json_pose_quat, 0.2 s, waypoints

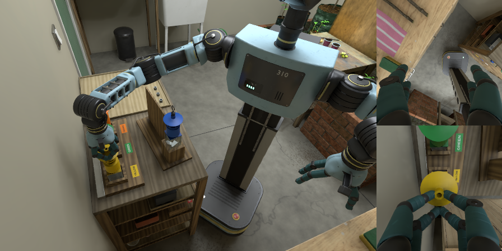R 556 -374 1038, 0 0 -100, -80 59 0, 11, tips 18 -13 130, 19 14 130, -19 5 130, -19 -4 130. L 341 278 1153, 0 0 -100, 0 -100 0, 112, tips 19 66 131, 19 -66 131, -19 -66 131, -19 66 131. Base. Camera 811 91 1708, -59 -33 -74, -54 84 5
{"right": {"position": [0.556, -0.374, 1.038], "rotation": [0.001, -0.450, 0.893, -0.001], "gripper": 0.011, "thumb": [0.018, -0.013, 0.130], "index": [0.019, 0.014, 0.130], "middle": [-0.019, 0.005, 0.130], "ring": [-0.019, -0.004, 0.130]}, "left": {"position": [0.341, 0.278, 1.153], "rotation": [0.001, -1.000, 0.000, 0.001], "gripper": 0.112, "thumb": [0.019, 0.066, 0.131], "index": [0.019, -0.066, 0.131], "middle": [-0.019, -0.066, 0.131], "ring": [-0.019, 0.066, 0.131]}, "base": [0.000, 0.000, 0.000]}

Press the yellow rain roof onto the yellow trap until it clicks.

{"right": {"position": [0.554, -0.374, 1.038], "gripper": 0.000, "thumb": [0.018, 0.006, 0.121], "index": [0.019, -0.017, 0.112], "middle": [-0.019, -0.021, 0.112], "ring": [-0.019, 0.023, 0.111]}}
